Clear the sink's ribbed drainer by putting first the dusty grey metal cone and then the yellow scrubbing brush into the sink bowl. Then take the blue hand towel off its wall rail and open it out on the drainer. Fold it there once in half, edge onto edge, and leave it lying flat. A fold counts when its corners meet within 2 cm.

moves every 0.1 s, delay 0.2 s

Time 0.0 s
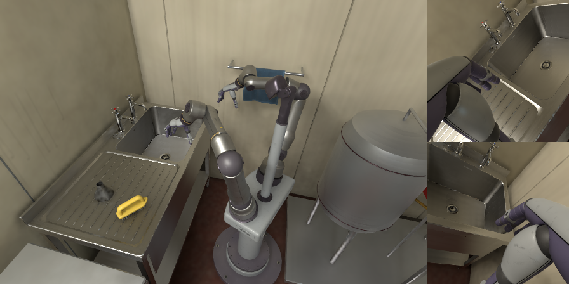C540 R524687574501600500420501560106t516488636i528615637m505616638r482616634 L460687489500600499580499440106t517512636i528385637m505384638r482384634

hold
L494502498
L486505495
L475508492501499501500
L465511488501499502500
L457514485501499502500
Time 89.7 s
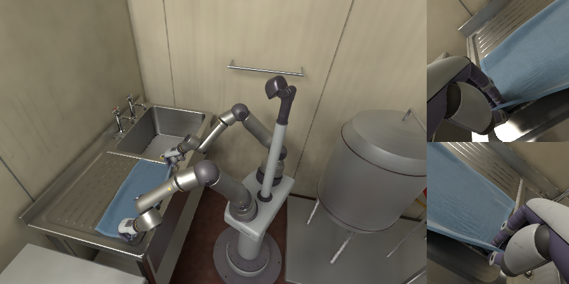C540 R439753503492600502404491526012t517538636i524566638m505567638r486571635 L410753394491600503596509474015t517462636i524432638m506431638r487432635

Rt500498500i500502499m500502500
Lr500499500
Lt500499500
hold
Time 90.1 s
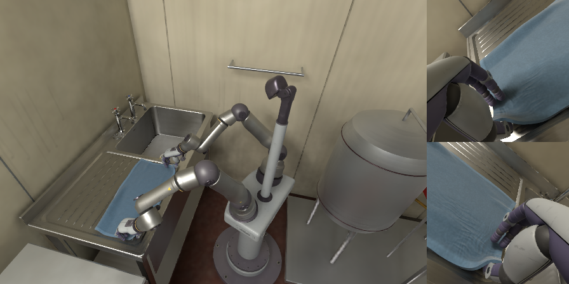C540 R439753503492600502404491526035t517526637i525577638m506577638r486577634 L410753394491600503596509474034t517474637i525423638m505423638r486423634

hold
R502497499500500501500 L502497499500500501500
R504494498501500502500 L504494499500500502500
R505489498501500502500 L505489500
R503485498 L504486501501500501500
R500480498 L502480502500500500500
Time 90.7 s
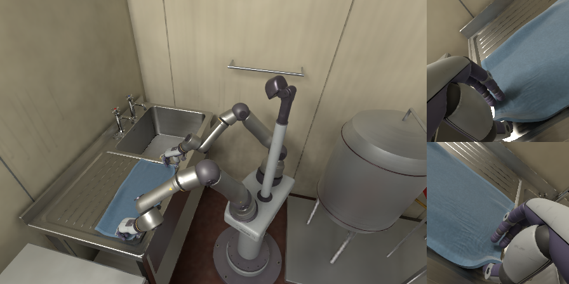C540 R440751503490599503404489525035t517526637i525577638m506577638r486577634 L411751393490599502596511474034t517474637i525423638m506423638r486423634

R497478497500500499500 L499478503
R495478498499500497500 L496477505499500497500
R493479498499500496500 L495479506499500496500
R492483499499500496500 L494483507499500496500
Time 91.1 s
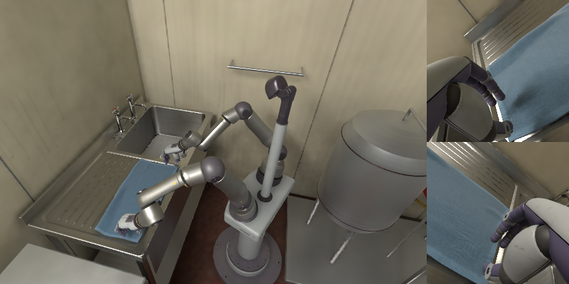C540 R439743502490599502404490525035t517526637i525577638m506577638r486577634 L411742394490599502596510475034t517474637i525423638m506423638r486423634

R493488497500500496500 L495488505499500496500
R496494499500500497500 L496494503
R499498499
hold
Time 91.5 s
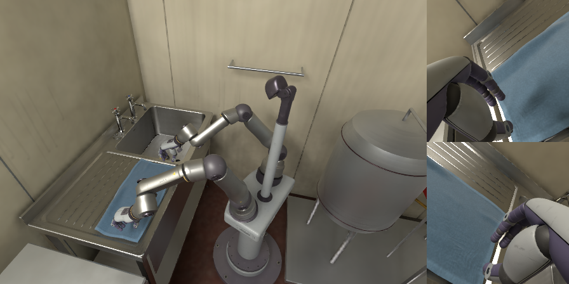C540 R437736501497600501403497525035t517526637i525577638m505577638r486577634 L409736397497600501597503474034t517474637i525423638m505423638r486423634

hold
R495503501 L495503501
R489507503 L489507503
R483511505 L483511505
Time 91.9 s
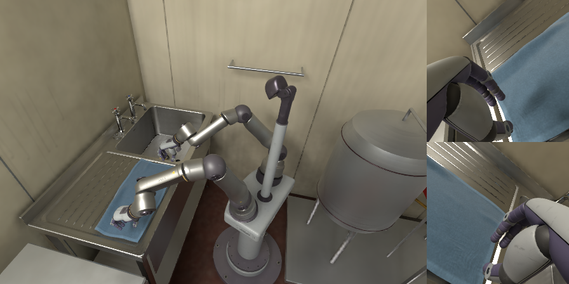C540 R437736501497600501403497525035t517526637i525577638m505577638r486577634 L409736397497600501597504474034t517474637i525423638m505423638r486423634

R480512505500500501500 L481512506
R476515506 L476516507500500501500
R475517507 L474517507
R475519506500500501500 L475518507
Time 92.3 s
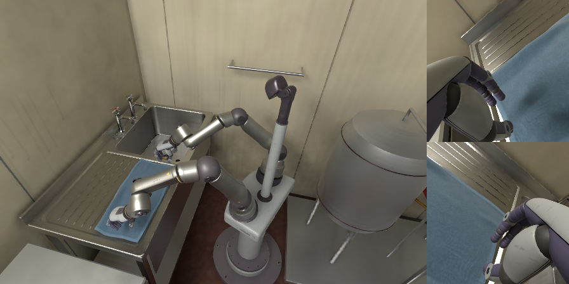C540 R428742503496600501403496525035t517526637i525577638m506577638r486577634 L400741399496600501597504475034t517474637i525423638m505423638r486423634

R479518506 L479518507
R484516504 L484517505
R489515503 L489515503
R494512501500501500500 L494512501
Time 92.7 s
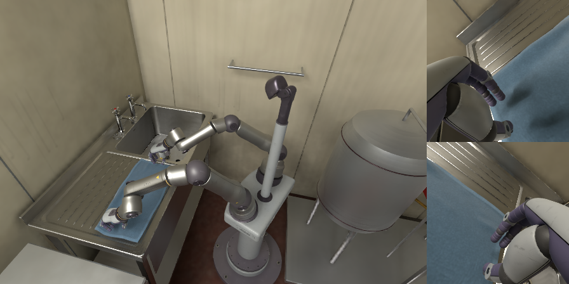C540 R419749505496600501403496525035t517526637i525577638m506577638r486577634 L391748402496600501597504475034t517474637i525423638m505423638r486423634

R497510501 L498510501500500500500
R499507500500500500500 L500507500
R499506500 L500506500500500499500
R500503499
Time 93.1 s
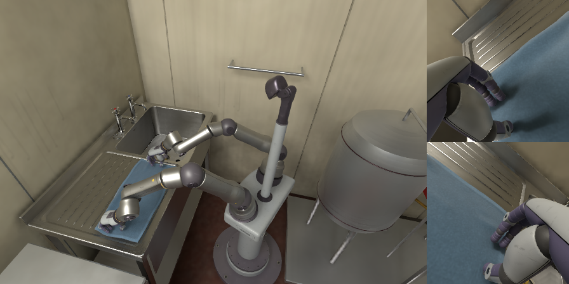C540 R417754506496600501404496526035t517526637i525577638m506577638r486577634 L389753402496600501597504475034t517474637i525423638m505423638r486423634

hold
R500500500500500499500
hold
hold
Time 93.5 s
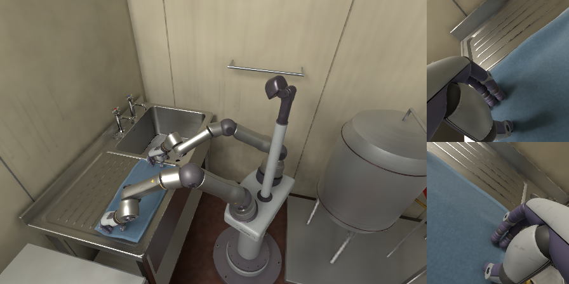C540 R417755506497600501403497526034t517526637i525577638m506577638r486577634 L389754402497600501597503475034t517473637i525423638m506423638r486423634

R500502500 Lt499501500
R500504500
Rt500500501
hold
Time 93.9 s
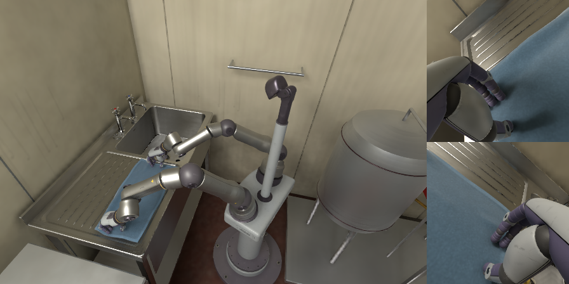C540 R417755506497600501403497526034t517526636i525577638m506577638r486577634 L389754402497600501597503475034t517473637i525423638m505423638r486423634

Rm500499500
hold
Rt500499500
R500503500
R500502500t500504500i500498500m500497500r500498500 Lt499498500i500504500m500503500r500503500
Rt500505500i500496500m500495500r500496500 Lt500495500i499506500m500505500r500505500
R499501500t500505500m500495500r500496500 Lr500505500
Rt500505500i500496500m500495500r500496500 Lt500495500i499506500m500505500r500505500
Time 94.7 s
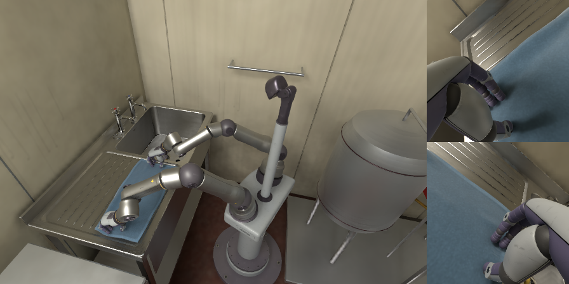C540 R417755506497600501403497526031t517528637i525576638m505575638r486576634 L389754402497600501597503475032t516473637i525425638m506425638r486424634

Rt500505500i500496500m500495500r500496500 Lt500496500i499506500m500505500r500505500
Rt500505500i500496500m500495500r500496500 Lt500496500i499506500m500505500r500505500
Rt500505500i500496500m500495500r500496500 Lt500496500i499506500m500505500r500505500
Rt500505500i500496500m500495500r500496500 Lt500495500i499506500m500505500r500505500
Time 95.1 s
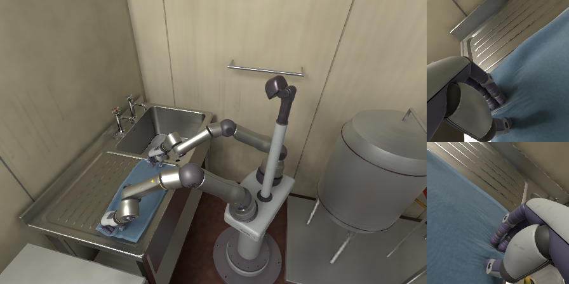C540 R417755506497600501403497526018t517535637i524570638m506568638r486570633 L389754402497600501597503475018t516467637i524433638m505432638r487432634

Rt500505500i500496500m500495500r500496500 Lt500495500i499507500m500505500r500505500
Rt500505500i500496500m500495500r500496500 Lt500495500i499507499m500505500r500505500
Rt500505500i500496500m500495500r500496500 Lt500495500i499507499m500505500r500505500
Rt500506500i500495500m500495500r500496500 Lt500495500i499507499m500505500r500505500
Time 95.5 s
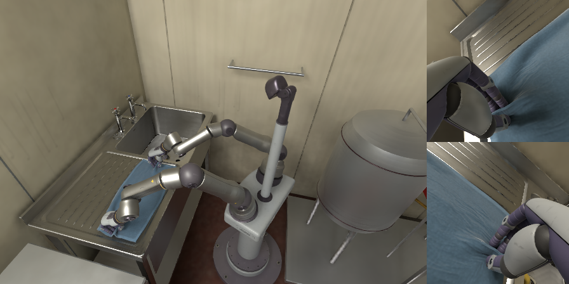C540 R417755506497600501403497526008t517540637i524566638m505563638r487566633 L389754402497600501597503475008t517462637i523439639m506437638r487437634

Rt500506499i500495500m500494499r500496500 Lt500494500m500505500r500505500
Rt500508499i500495500m500494499r500496500 Lt500497499m500505500r500505500
Rt500503499i499494500m500493499r500496500 L500502500i500502499m500506500r500505500
Ri499493500m500498499r500496500 Lt500493498i500504499m500501499
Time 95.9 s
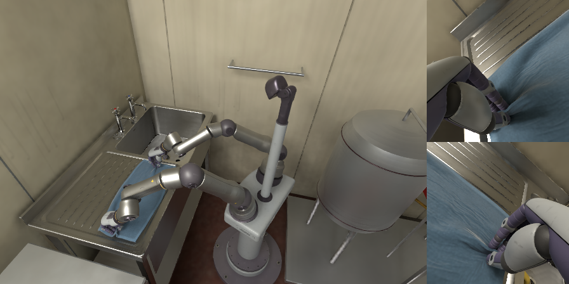C540 R417755506497600501403497526003t516541638i523562638m506559639r487561633 L389754402497600501597503475002t516461638i523443639m506443638r488444634

Ri499492498r500496500 Lt501482495i499509497m500503498
Rt501512497i500494498m500496498r501494500 Lt503472490i499515494m500505496
Rt502523492i499489495m500492496 Lt504466486i498519492m500508495
Rt503533487i499484493m500489495
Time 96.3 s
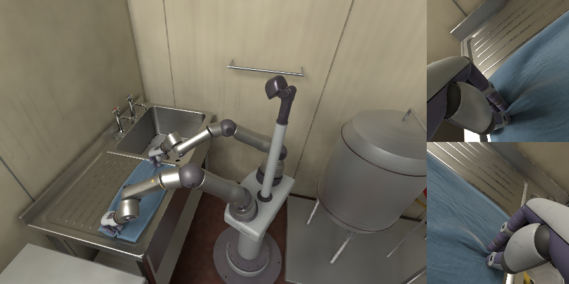C540 R417755506497600501403497526002t516540638i523558639m505558639r488555634 L389754402497600501597503475000t517460638i523444638m506444638r488447634

Rt504536484i498481491m500488494
Rt504535485
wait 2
R501497500 L500497500
R501491500 L501491500
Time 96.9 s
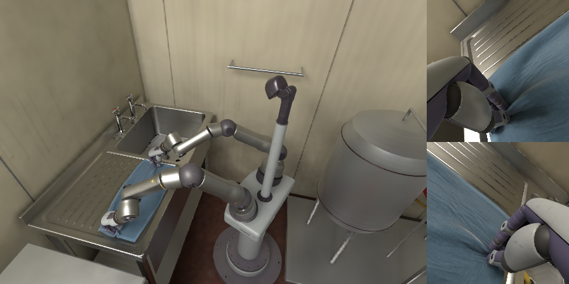C540 R417755506497600501403497526000t516542638i523559639m506558639r488552634 L389754402497600501597503475000t517460638i523444638m506444638r488447634

R503485500 L502484499
R505480499 L504479498
R510474498 L510473496500500499500
R515469496 L515469494500500498500
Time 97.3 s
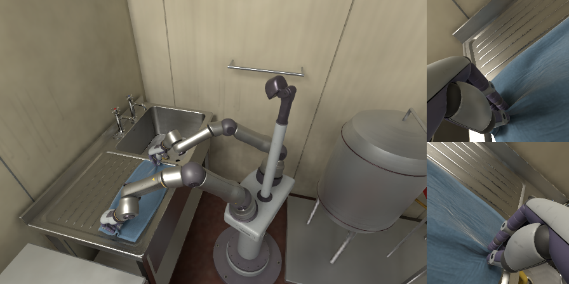C540 R418749505497600501403497526000t516542638i523559639m505558639r488552634 L390748402497600501597503475000t517460638i523444638m506444638r488447634

R522466494 L521466493499500497500
R527466492 L526467492499500496500
R532466492 L531466490499500495500
R536468489 L535468488499500495500
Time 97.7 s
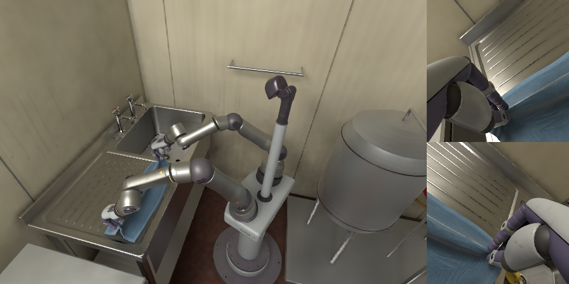C540 R427735503497600501403497526000t516542638i523559639m505558639r488552634 L399734399501600500597499475000t517460638i523444638m505444638r488447634

R539473489 L538472488498500494500
R541478489500500499500 L540478487498500494500m500508496
R541485489499500498500 L540485488498500494500
R541492489499500497500 L540493489499500494500
